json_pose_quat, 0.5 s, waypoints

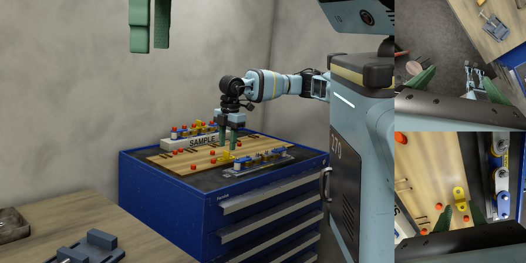R 347 -469 1024, 0 0 -100, -73 68 0, 40. L 440 362 1399, 0 0 -100, 0 -100 0, 110. Base. Camera 331 850 1418, 9 -96 -26, -99 -11 6
{"right": {"position": [0.347, -0.469, 1.024], "rotation": [0.000, -0.401, 0.916, 0.000], "gripper": 0.040}, "left": {"position": [0.440, 0.362, 1.399], "rotation": [0.000, -1.000, 0.000, 0.001], "gripper": 0.110}, "base": [0.000, 0.000, 0.000]}

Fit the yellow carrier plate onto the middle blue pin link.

{"right": {"position": [0.348, -0.468, 0.983], "rotation": [-0.001, -0.402, 0.915, 0.001]}}
